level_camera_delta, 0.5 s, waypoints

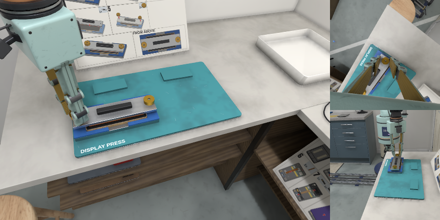R -199 388 340, 0 100 0, -70 0 71, 38. Base. Camera 461, 3 74 67, 100 -5 0

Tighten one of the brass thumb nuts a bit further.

R500500501500442500501 B500500500
